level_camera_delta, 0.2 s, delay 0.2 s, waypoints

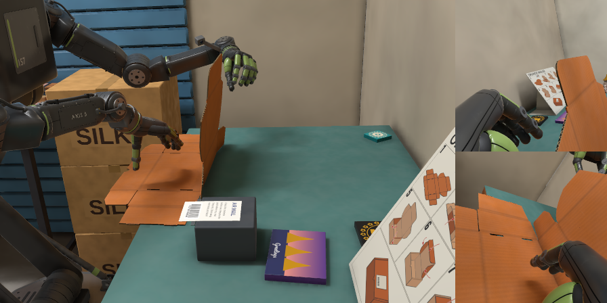R -212 448 1103, 2 98 22, 66 -18 73, 96, tips 15 -12 123, 21 101 126, 4 107 125, -12 107 122, -28 105 102. L 3 317 1291, -11 66 -74, -52 60 61, 22, tips 10 -27 124, 22 -62 128, 3 -66 127, -13 -68 123, -29 -67 110. Base. Camera 1297, -2 38 93, 100 5 0

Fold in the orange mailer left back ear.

R540506493481456496500t500500500i500504498m500500500r500500500l500500500 L476563561528460523526t502512500i499485498m501488499r501489499l501487499 B500500500
